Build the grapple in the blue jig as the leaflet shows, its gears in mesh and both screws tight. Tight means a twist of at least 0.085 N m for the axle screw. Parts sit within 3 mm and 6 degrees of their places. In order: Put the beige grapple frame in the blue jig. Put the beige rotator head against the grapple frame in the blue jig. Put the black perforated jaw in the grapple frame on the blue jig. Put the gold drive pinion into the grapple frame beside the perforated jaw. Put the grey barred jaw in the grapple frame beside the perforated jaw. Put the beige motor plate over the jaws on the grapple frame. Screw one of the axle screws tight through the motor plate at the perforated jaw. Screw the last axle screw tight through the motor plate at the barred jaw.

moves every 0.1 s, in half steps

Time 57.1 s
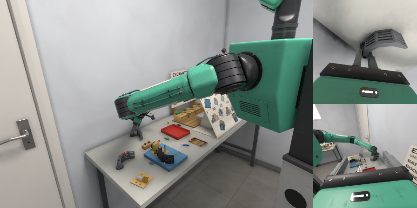C517 R591526545413507451451495587110e709562524 L451628507453588498504500400019e469553420

L500462497
L500464497
L500476497
hold
hold
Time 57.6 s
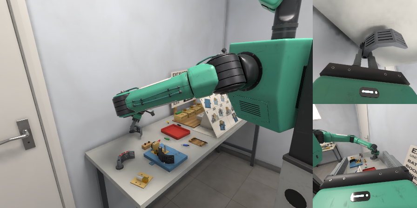C517 R591526545413507451451495587110e709562524 L451621507453588498504500400019e468550419

hold
L514486485500498500500
L530474466
L547460445500496500500
L559450431
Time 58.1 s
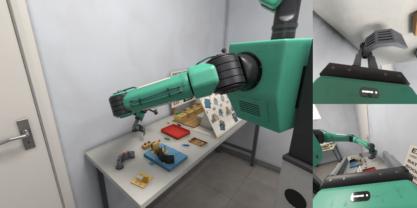C517 R591526545413507451451495587110e709562524 L457617501453588498505500400019e466548414

L566446426500494500500
L569448424498494501500
L569454421497494500500
L571460420499494498500
L571472420499494498500
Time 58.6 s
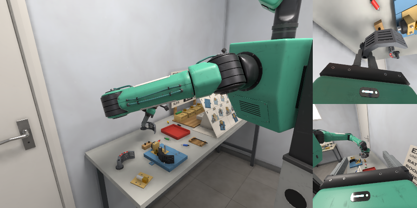C517 R591526545413507451451495587110e709562524 L474604483453588496509501400019e462544401

L571482420
L569494421497494500500
L571502420
L573512419499494498500
L574518418500494500500
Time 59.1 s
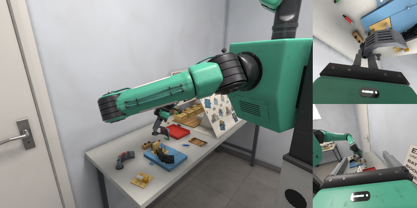C517 R591526545413507451451495587110e709562524 L494604460453588494514500401019e462545393

L570528423500494500500
L561532437
L540528457
L519520479499498498500
L506510491
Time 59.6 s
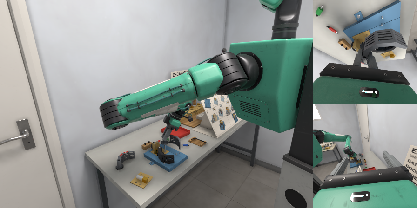C517 R591526545413507451451495587110e709562524 L505611449453588492517500401019e463550391

hold
hold
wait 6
L502506499
L502512499
L502516499
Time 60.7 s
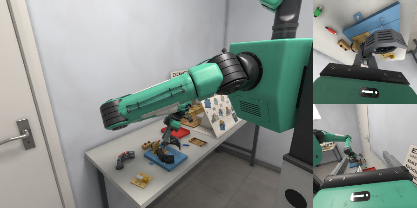C517 R591526545413507451451495587110e709562524 L505612449453588492517500401019e464551391

L502516499
L502522499
L502530499
L502534499
L502532499
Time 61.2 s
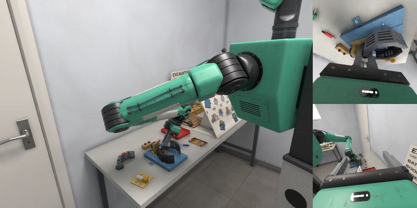C517 R591526545413507451451495587110e709562524 L505618449453588492517500401019e465554391

L502524499
L500518497
L500510497
L502506499
L502504499
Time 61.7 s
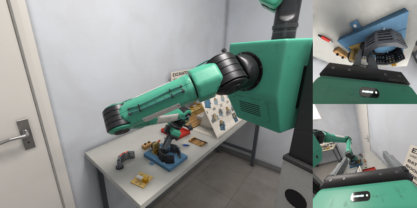C517 R591526545413507451451495587110e709562524 L505624449453588492517500401019e465555391

hold
hold
L502504499500500500514
L502504499500500500508
hold
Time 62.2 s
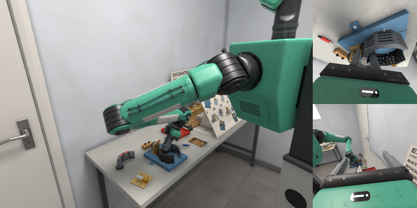C517 R591526545413507451451495587110e709562524 L505625449453588492517500401027e465556391

hold
hold
hold
L499482498
L499466498e492480503
L498448497
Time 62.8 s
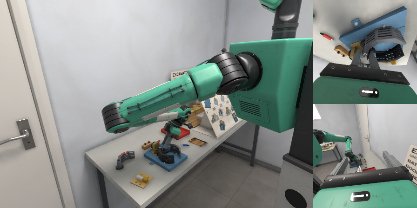C517 R591526545413507451451495587110e709562524 L505620449453588492517500401027e465554391

L493440490500496500516
L479452473500484497500
L462474451501472494528
L450492425503460493500
L445502412504454492511
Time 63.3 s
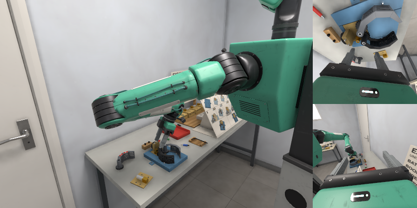C517 R591526545413507451451495587110e709562524 L496612437459590484538501408072e462544379

L445508402505452489500
L450512398505452489500
L458518395506450491500
L460526396507450493500
L461536403507452493500
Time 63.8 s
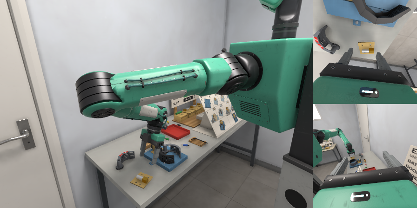C517 R591526545413507451451495587110e709562524 L484617411476594475574501433074e466523351

L462542412504454492500
L471536442504468495500
L489526474503486498500
L500516493
L502508499500500500500
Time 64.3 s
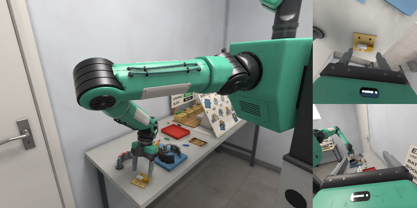C517 R591526545413507451451495587110e709562524 L479625400484595474585500448074e469515345

L503502500
hold
hold
hold
L499516498498496501500
L499532498500494503500
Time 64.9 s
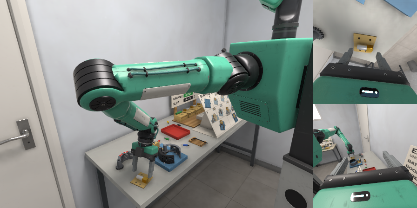C517 R591526545413507451451495587110e709562524 L478626401484595473586500449074e468516346

L500534497
L502524499
L502514499
L503506500500500500500
hold
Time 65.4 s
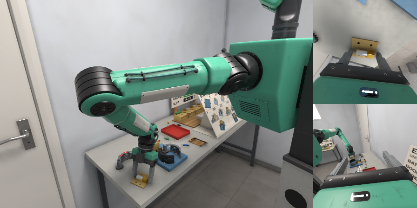C517 R591526545413507451451495587110e709562524 L478632400483595473587501450074e467520348

L502498499
L502498499500500500471
hold
hold
hold
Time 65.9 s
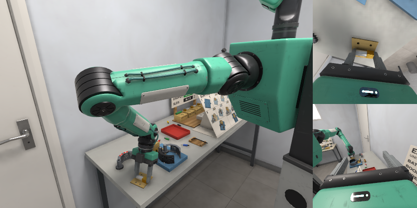C517 R591526545413507451451495587110e709562524 L478632400484595473587501450053e467520348

L502496499
L502484499
L500470497
L502462499
L502464499
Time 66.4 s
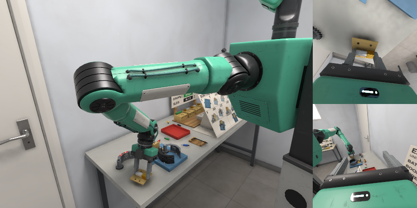C517 R591526545413507451451495587110e709562524 L478627401484595473587501450053e468517346

L502476499
hold
hold
hold
L506488508500512500500
L508478519500526500500
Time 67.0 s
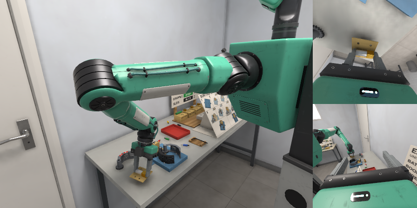C517 R591526545413507451451495587110e709562524 L478624401483595473585500448053e468516345

L512466534500542500500
L516458543500552500500
L511456551501558502500
L507460554501560502500
L503464559500562500500
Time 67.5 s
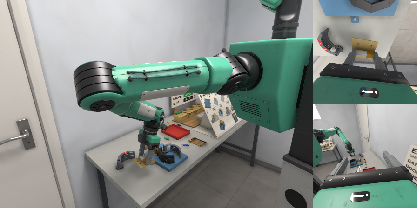C517 R591526545413507451451495587110e709562524 L481615413473595483553500415053e468517347

L504468564500564500500
L504474568500564500500
L509480567501562502500
L514486564501560502500
L518488561500558500500
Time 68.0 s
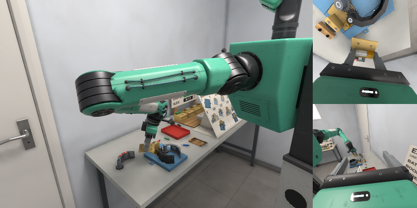C517 R591526545413507451451495587110e709562524 L482609430468595500498499400053e466523352

L525494556500556500500
L531500557502556499500
L541506557501562502500e488526538
L547508555501566502500e490526541
L545510546500556500500e492528537
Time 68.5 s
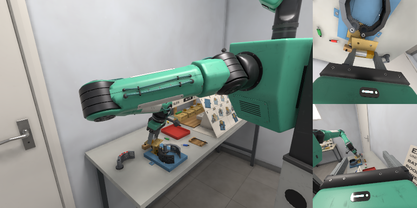C517 R591526545413507451451495587110e709562524 L491610446472595516446499416053e463529360

L539512531500542500500e494524526
L525512511500524500500e498516514
L515510497502510499500
L507508493
hold
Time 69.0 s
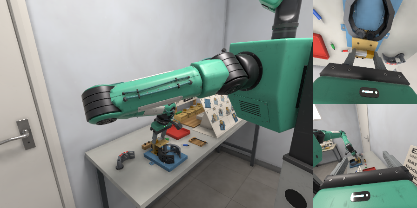C517 R591526545413507451451495587110e709562524 L497613449477595521430499429053e463533363

hold
hold
hold
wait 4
L503504500498500501500
L501508502
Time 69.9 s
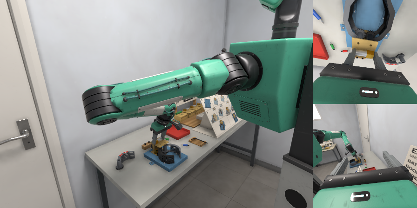C517 R591526545413507451451495587110e709562524 L497614450477595521430498428053e463533363

L501512502497500500500
L502512499
L503510498
L500506497
hold
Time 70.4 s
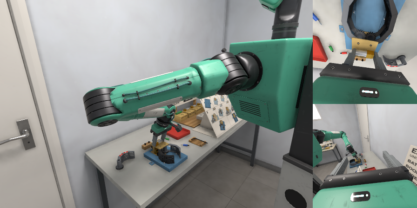C517 R591526545413507451451495587110e709562524 L497617450477595520430498428053e463535365

hold
L502500499
hold
hold
L502500499501500502515
L502500499501500502508
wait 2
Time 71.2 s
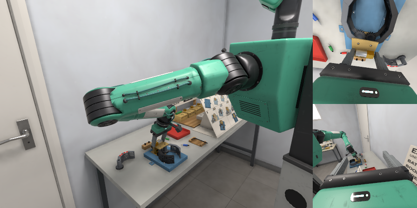C517 R591526545413507451451495587110e709562524 L497617450477595520430498428061e463535365

hold
hold
L502484499
L500470500500500500503
L495464503500496500500
L493470505499488498489
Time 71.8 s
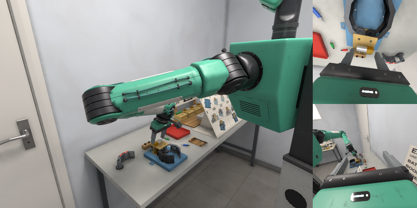C517 R591526545413507451451495587110e709562524 L496612450476595520432498427064e463533364

L492474506499476498500
L492480506499462496483
L489482505501446494500
L486486505500434493494
L486490508500430493500
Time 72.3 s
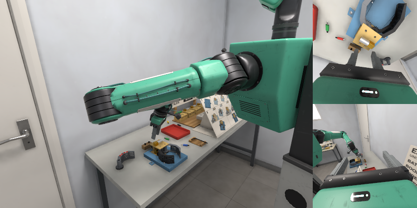C517 R591526545413507451451495587110e709562524 L493607452475596509470501405041e462535368

L485494510500428493493
L485498510498434494500
L487500509498440494494
L489500508501444494500
L489500508502444496494
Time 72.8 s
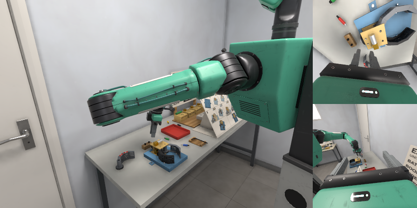C517 R591526545413507451451495587110e709562524 L489607455479598495527501404022e462539374

L490502507502442496500
L490504510504440495500e499506516
L490506510505440497500e499502516
L490506510505440497500e500506510
L490506510505438497500
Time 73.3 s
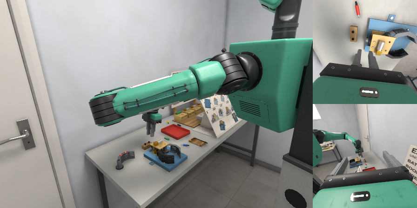C517 R591526545413507451451495587110e709562524 L486609458487599490573502432022e461541377

L490506510506436498500
L491510511506436498500
L489510513506434498500
L489512513506432498500
L489512513507430500500
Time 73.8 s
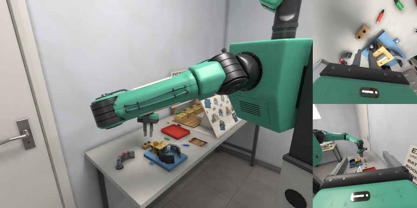C517 R591526545413507451451495587110e709562524 L483612461495599490599503485022e462543378

L488516514508418501500
L486520518510408500500
L486520518510408500500
L486518515510418500500
L489516513508434501500
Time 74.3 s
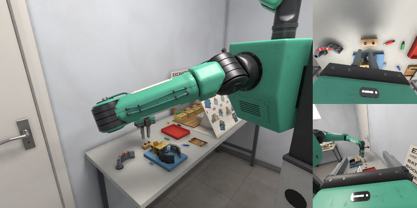C517 R591526545413507451451495587110e709562524 L479617465500600497581502558022e463546377

L491514511506446501500e501504504
L495512506504462499500
L496510505503474500500
L498512501503484500500
L500510500
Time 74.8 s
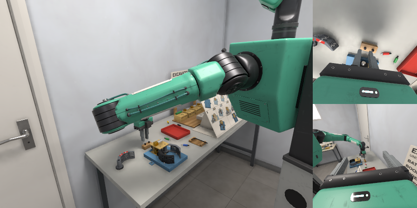C517 R591526545413507451451495587110e709562524 L478620467500600500563500578022e463547378

L500508497
L502506499
hold
hold
hold
L500508500
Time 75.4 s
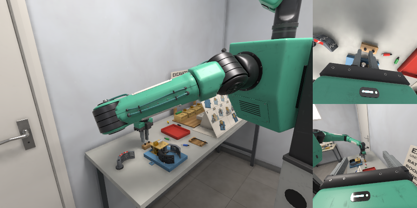C517 R591526545413507451451495587110e709562524 L477622467500600500563500578022e463548378

L500516503
L500522503
L500520503
L502516499
L502510499
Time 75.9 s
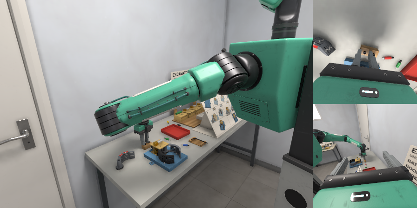C517 R591526545413507451451495587110e709562524 L477627468500600500563500578022e464550379

L502504499
L502502499
hold
L502498499500500500478
hold
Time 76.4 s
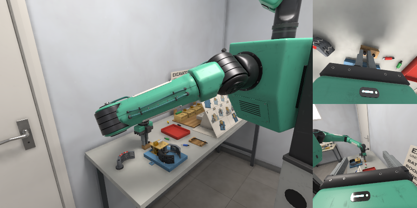C517 R591526545413507451451495587110e709562524 L477628468500600500563500578009e464550379

hold
hold
L502494499
L500486497
L499472498
L502458499
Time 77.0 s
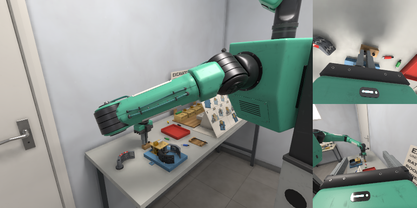C517 R591526545413507451451495587110e709562524 L477626468500600500563500578008e464549378

L502462499
L502478499
hold
hold
hold
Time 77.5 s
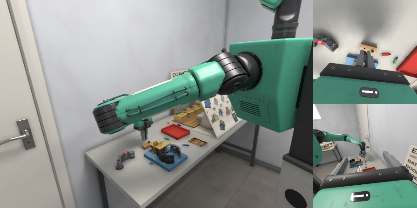C517 R591526545413507451451495587110e709562524 L477621468500600500563500578008e463548378

L507492493500488500500
L511484485500474500500
L518476477500458500500
L525470473499446498500
L528468470499438498500
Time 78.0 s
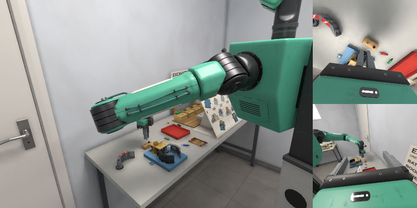C517 R591526545413507451451495587110e709562524 L481616463500600500533500594008e463545374

L527468469497438500500
L528468468497436500500
L528470468500436500500
L530474466500436500500
L529476465499438498500
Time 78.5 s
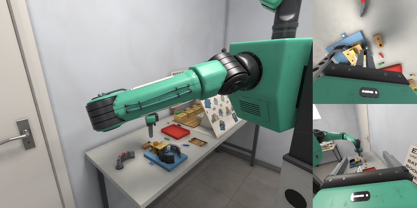C517 R591526545413507451451495587110e709562524 L488608455499600500476500597008e463540368

L530482466499442498500
L530486466499442498500
L532490465500440500500
L534494461500436500500
L532500462499442498500
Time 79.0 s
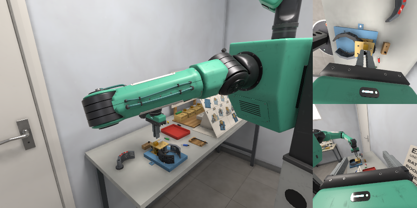C517 R591526545413507451451495587110e709562524 L496606446499600500429499571008e464535362

L528506468499450498500
L519512479499468498500
L510516490500484500500e503514498
L506516498500494500500e508540494
L505516497500494500500e515556487
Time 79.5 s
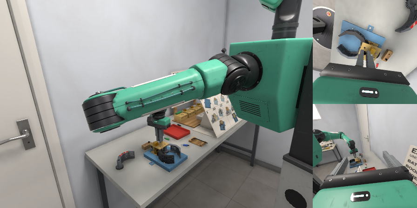C517 R591526545413507451451495587110e709562524 L500610443500600500416500555008e465537359

L503518493e517552486
L501522494e513540491
L500518497e507526500
hold
hold
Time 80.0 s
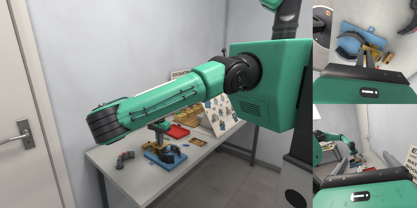C517 R591526545413507451451495587110e709562524 L500614442500600500415500553008e467545356

hold
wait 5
L502500499
L500502500
L500506500500498500500
L500508500
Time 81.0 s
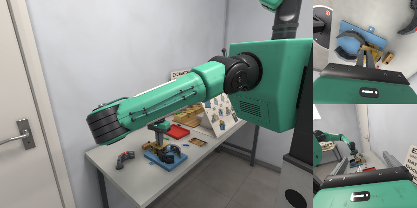C517 R591526545413507451451495587110e709562524 L499614442500600500415500553008e467545357

L502508499
L502508499
L502508499500504500500
L500504497500526500500
L500500497501552502500
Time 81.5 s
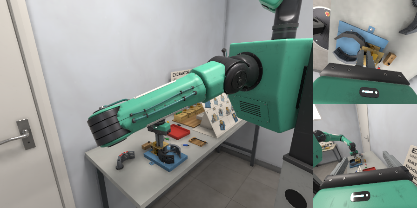C517 R591526545413507451451495587110e709562524 L499617442500600499419500559008e468546357

L500500500503580500500
L500500500503602500500
L500500500501612502500
L500500500501614502500
L500500500501614502500
